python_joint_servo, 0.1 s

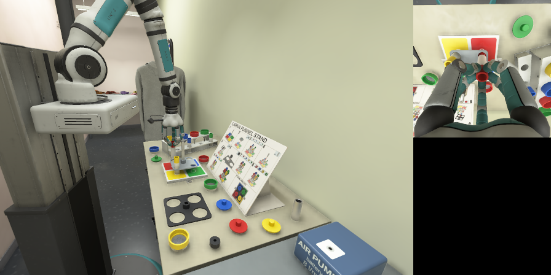R joints -44 28 137 1 15 -8, 304 242 143, 0 0 -100, 62 79 0, 20, tips 0 -17 146, 16 -5 146, 11 15 145, -11 15 146, -17 -6 145. Torso joints 865. Base. Camera 406 -648 473, 7 94 -32, 100 -7 2
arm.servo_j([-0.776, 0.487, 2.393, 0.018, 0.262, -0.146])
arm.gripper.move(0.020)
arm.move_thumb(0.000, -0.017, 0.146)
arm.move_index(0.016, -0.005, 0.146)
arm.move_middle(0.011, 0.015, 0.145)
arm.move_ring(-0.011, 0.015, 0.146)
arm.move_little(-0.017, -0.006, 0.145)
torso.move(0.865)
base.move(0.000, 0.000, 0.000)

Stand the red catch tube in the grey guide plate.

arm.servo_j([-0.776, 0.498, 2.392, 0.009, 0.251, -0.138])
arm.gripper.move(0.005)
arm.move_thumb(0.000, -0.011, 0.143)
arm.move_index(0.007, -0.002, 0.140)
arm.move_middle(0.005, 0.010, 0.142)
arm.move_ring(-0.003, 0.005, 0.140)
arm.move_little(-0.011, -0.003, 0.142)
